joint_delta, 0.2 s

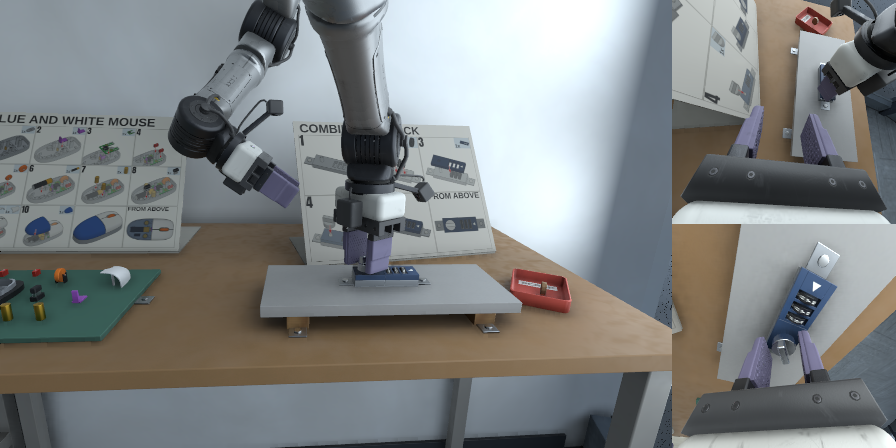R joints 41 -5 -130 71 43 -53 -145, 197 62 74, 0 0 -100, 97 -24 0, 35. L joints -36 2 -54 80 -84 -85 -56, 35 66 153, 62 54 -57, 65 -76 0, 48. Torso joints 697. Base. Camera 480 -409 275, -56 78 -26, 81 59 3

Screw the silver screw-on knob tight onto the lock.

R500500501500500500501465 B500500500
